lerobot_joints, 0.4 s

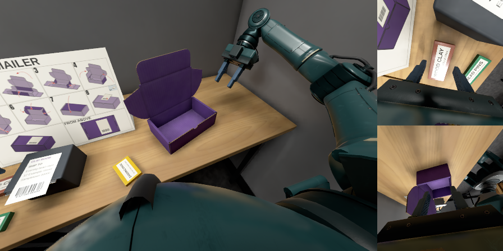R joints 86 49 -68 65 121 -109 -86, 498 -279 157, -26 58 -77, -92 -39 2, 50. L joints 107 89 -107 107 -90 90 -60, 366 462 40, -1 0 -100, -98 -20 1, 66. Torso joints 322. Base. Head -16 48. Camera 105 -22 398, 65 -19 -74, -28 -96 0
{"right_j1.pos": 85.8, "right_j2.pos": 49.0, "right_j3.pos": -67.8, "right_j4.pos": 65.2, "right_j5.pos": 120.8, "right_j6.pos": -108.8, "right_j7.pos": -85.8, "right_grip.pos": 45, "left_j1.pos": 107.1, "left_j2.pos": 88.8, "left_j3.pos": -107.1, "left_j4.pos": 107.5, "left_j5.pos": -89.7, "left_j6.pos": 90.2, "left_j7.pos": -60.1, "left_grip.pos": 60, "t1.pos": 321.7, "forward.pos": 0.0, "left.pos": 0.0, "turn_left.pos": 0.0, "pan.pos": -16.4, "tilt.pos": 47.6}

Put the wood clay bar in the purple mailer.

{"right_j1.pos": 85.8, "right_j2.pos": 49.0, "right_j3.pos": -67.8, "right_j4.pos": 65.2, "right_j5.pos": 120.8, "right_j6.pos": -108.8, "right_j7.pos": -85.8, "right_grip.pos": 45, "left_j1.pos": 104.2, "left_j2.pos": 88.7, "left_j3.pos": -108.6, "left_j4.pos": 107.4, "left_j5.pos": -91.0, "left_j6.pos": 85.9, "left_j7.pos": -60.1, "left_grip.pos": 60, "t1.pos": 321.8, "forward.pos": 0.0, "left.pos": 0.1, "turn_left.pos": 0.0, "pan.pos": -16.3, "tilt.pos": 47.6}
